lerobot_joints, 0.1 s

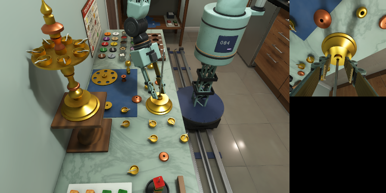R joints 58 55 115 64 32 -161, 516 -473 89, 37 32 -87, -66 75 0, 46. Torso joints 274. Camera 1197 -564 726, -71 2 -70, 3 100 1
{"j1.pos": 58.0, "j2.pos": 54.9, "j3.pos": 114.9, "j4.pos": 64.2, "j5.pos": 32.2, "j6.pos": -161.3, "grip.pos": 26, "t1.pos": 274.2}

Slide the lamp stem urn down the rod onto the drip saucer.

{"j1.pos": 57.3, "j2.pos": 51.9, "j3.pos": 116.8, "j4.pos": 59.4, "j5.pos": 26.1, "j6.pos": -154.1, "grip.pos": 42, "t1.pos": 274.3}
